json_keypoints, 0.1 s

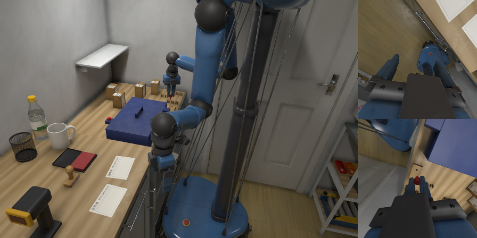R 300 -209 958, 0 -1 -100, 87 49 0, 16. L 160 510 1000, 0 0 -100, 56 -83 0, 94. Base. Camera 11 1117 1639, 14 -83 -53, -98 -21 6
{"right": {"points": [299.9, -208.2, 1077.5, 284.5, -218.0, 957.6, 316.0, -200.3, 957.5]}, "left": {"points": [160.1, 510.6, 1119.5, 192.0, 463.4, 999.5, 127.7, 557.5, 999.6]}, "base": [0.0, 0.0, 0.000]}

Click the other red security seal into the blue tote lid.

{"right": {"points": [298.0, -159.0, 1102.3, 289.1, -163.6, 982.3, 306.7, -153.5, 982.3]}, "left": {"points": [160.2, 510.5, 1119.6, 192.1, 463.3, 999.6, 127.8, 557.4, 999.6]}}
